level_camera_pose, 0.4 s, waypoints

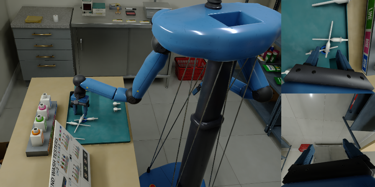R 479 1031 1510, -22 85 47, -90 0 -43, 94. L -294 1079 1274, -2 100 -8, -97 0 22, 54. Base. Camera 1160, 4 58 81, 100 -7 0
R620758627478585547410500457094 L427770569498600492403500522054 B500500500

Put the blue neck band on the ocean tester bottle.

L427781568499600493403501522036
